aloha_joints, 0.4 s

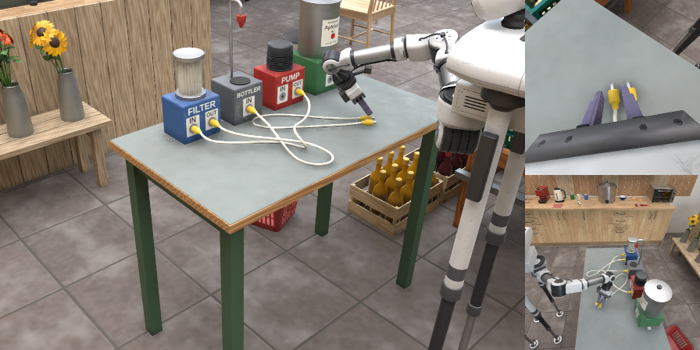R joints 63 111 -108 92 -83 108 157, 659 -283 47, -44 -44 -78, -72 70 1, 32. Torso joints 585. Camera -202 1397 894, 53 -67 -52, -78 -63 2
[1.098, 1.932, -1.893, 1.613, -1.456, 1.879, 2.732, 0.29, 0.585]

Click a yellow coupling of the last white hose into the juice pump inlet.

[1.089, 1.915, -1.907, 1.587, -1.464, 1.873, 2.734, 0.29, 0.585]
